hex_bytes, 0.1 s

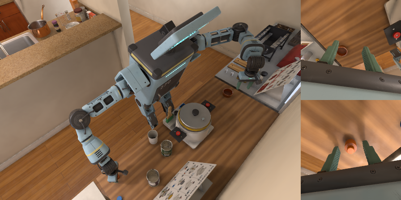R -298 1182 313, 0 100 0, 4 0 -100, 54. L 544 900 777, 0 100 0, -100 0 4, 56. Base. Camera 1209, -5 79 62, 100 7 0

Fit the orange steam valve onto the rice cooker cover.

8028098258008008008258008008008008008007DE800800800
